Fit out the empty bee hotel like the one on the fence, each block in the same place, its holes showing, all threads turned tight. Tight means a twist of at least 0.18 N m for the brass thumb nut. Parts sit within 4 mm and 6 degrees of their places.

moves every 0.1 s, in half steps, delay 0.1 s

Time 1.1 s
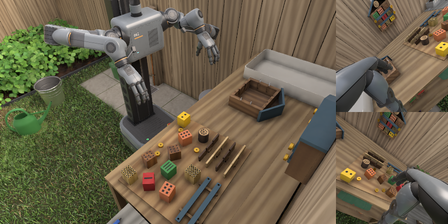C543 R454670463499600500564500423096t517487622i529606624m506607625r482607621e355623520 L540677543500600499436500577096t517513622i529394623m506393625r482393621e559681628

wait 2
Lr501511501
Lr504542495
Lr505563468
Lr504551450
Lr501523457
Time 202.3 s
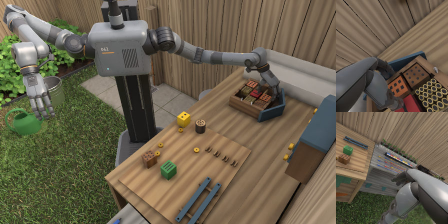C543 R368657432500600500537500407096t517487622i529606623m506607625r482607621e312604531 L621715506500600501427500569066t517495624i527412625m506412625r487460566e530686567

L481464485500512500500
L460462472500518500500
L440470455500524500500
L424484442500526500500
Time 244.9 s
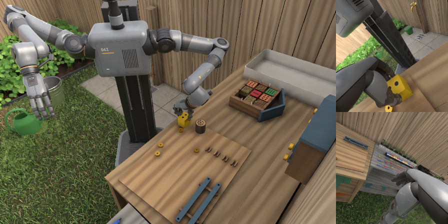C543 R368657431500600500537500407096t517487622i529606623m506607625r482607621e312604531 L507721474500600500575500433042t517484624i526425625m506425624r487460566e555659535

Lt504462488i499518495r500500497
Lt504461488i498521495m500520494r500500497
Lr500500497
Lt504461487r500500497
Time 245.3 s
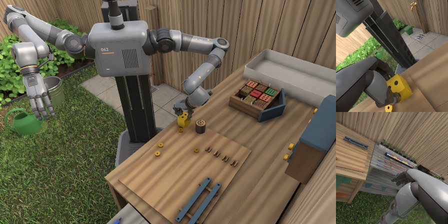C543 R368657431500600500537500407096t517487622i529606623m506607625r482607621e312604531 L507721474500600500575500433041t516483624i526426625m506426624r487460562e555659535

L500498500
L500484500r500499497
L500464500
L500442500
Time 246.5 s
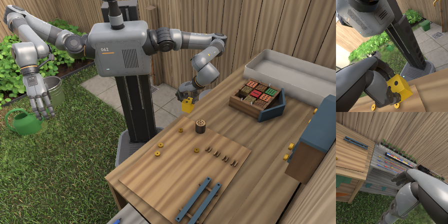C543 R368657432500600500537500407096t517487622i529606623m506607625r482607621e312604531 L514695477500600500592500461041t516483624i526426625m506426625r487458556e554658549

L533490515500464500500e487486554
L534494518501464498500
L532496517501464498500
L533498515500464500500
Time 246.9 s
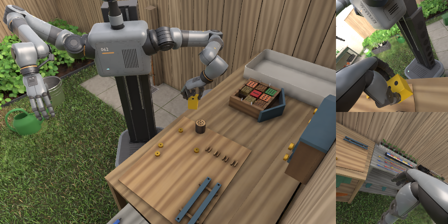C543 R368657432500600500537500407096t517487622i529606623m506607625r482607621e312604531 L520694481500600500599500485041t516483624i526426625m506426625r487458556e551657558

L535500516500464500500
L535500516500464500500
L533500515500464500500
L533500515501464498500t506461487m500520493r500499500
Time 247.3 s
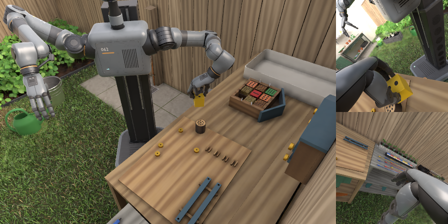C543 R368657432500600500537500407096t517487622i529606623m506607625r482607621e312604531 L529693485500600500599500516041t516483624i526426625m506426625r487458556e544662570

L535500516501464498500e471520534
L535500516500464500500e470518532
L533500515500464500500
L533500515501464498500
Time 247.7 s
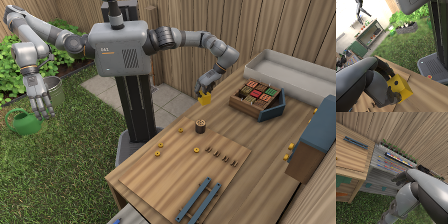C543 R368657431500600500537500407096t517487622i529606623m506607625r482607621e312604531 L536694488500600500591500542041t517483624i526426625m506426625r486457556e537666577

L535500516500464500500
L536500514500464500500
L535500516500464500500e471516521
L535498516501464498500e470520518
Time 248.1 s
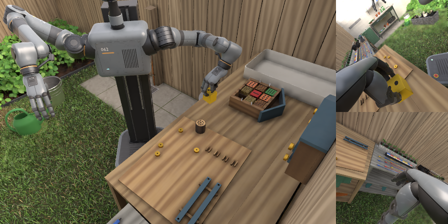C543 R368657432500600500537500407096t517487622i529606623m506607625r482607621e312604531 L544694492500600500576500565040t517483624i526426625m506426625r486457556e531668583

L534498513501464498500e470526514
L534498513498464499500e468534506
L535500516500464500500e470528509
L535500516500464500500e474516511
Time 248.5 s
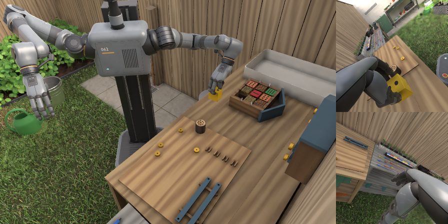C543 R368657431500600500537500407096t517487622i529606623m506607625r482607621e312604531 L552693496500600500555500583040t517483624i526426625m506426625r486457556e524674585

L535500516501464498500e475520505
L535500516501462498500e474530498
L536500514500462500500e478524500
L536500514500464500500
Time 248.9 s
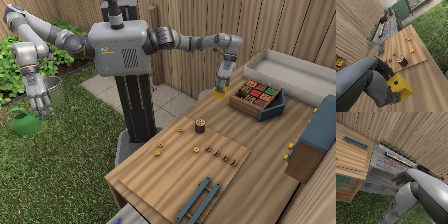C543 R368657432500600500537500407096t517487622i529606623m506607625r482607621e312604531 L559694499500600500529500596040t517483624i526426625m506426625r486457556e519679585

L533500515500464500500
L535500516501464498500
L535498516501464498500
L535498516500464500500
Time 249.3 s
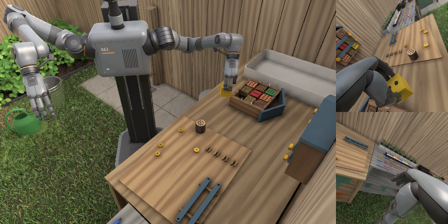C543 R368657432500600500537500407096t517487622i529606623m506607625r482607621e312604531 L567694503500600500503500600040t517483624i526426625m506426625r486457556e516679587

L535498516500464500500e485520494
L535500516501464498500e486532484
L536500514501464498500e489524487
L536500514500464500500
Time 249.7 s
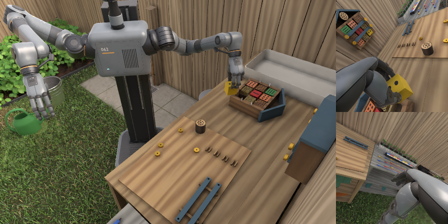C543 R368657431500600500537500407096t517487622i529606623m506607625r482607621e312604531 L574693507500600500475500597040t517483624i526426625m506426625r486457556e513684585

L535500516500462500500
L535502516500464500500t503461487
L535506516501464498500
L533512515501464498500
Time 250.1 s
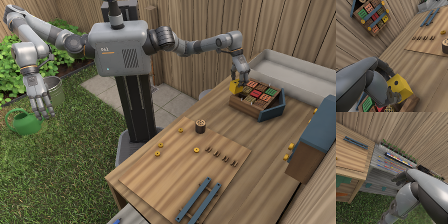C543 R368657432500600500537500407096t517487622i529606623m506607625r482607621e312604531 L582694510500600500450500586040t517483624i526426625m506426625r486457556e512685585

L529516513500464500500
L524520510500466500500
L520524508501468498500
L513530505501478498500
